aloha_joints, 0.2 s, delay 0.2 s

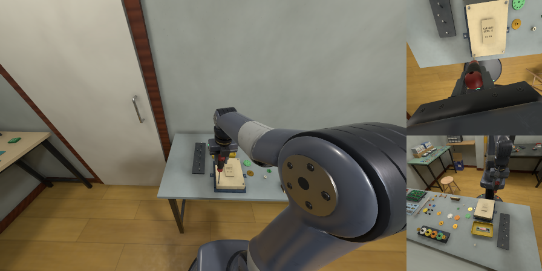R joints -13 13 95 -1 73 4, 413 83 1034, 0 -1 -100, 16 -99 1, 31. Torso joints 469. Base. Camera 26 155 1504, 77 1 -64, 2 -100 0
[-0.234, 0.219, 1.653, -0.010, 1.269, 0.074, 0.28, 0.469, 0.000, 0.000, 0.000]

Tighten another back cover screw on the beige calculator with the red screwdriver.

[-0.235, 0.209, 1.662, -0.004, 1.262, -0.862, 0.19, 0.469, 0.000, 0.000, 0.000]
